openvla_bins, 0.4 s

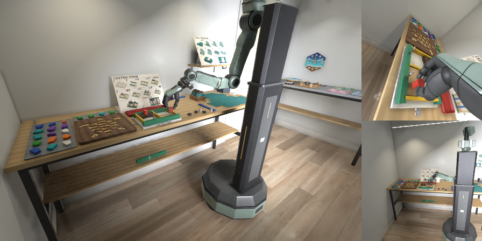R -70 -94 1221, -8 88 47, -98 3 -22, 22, tips 19 35 148, 31 75 150, 8 76 149, -14 51 68. Base. Camera 488, 1 -92 -39

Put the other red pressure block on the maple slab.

112 137 122 128 115 121 15 128 128 128 128 128 128 128 128 128 128 128 128 128 128 128
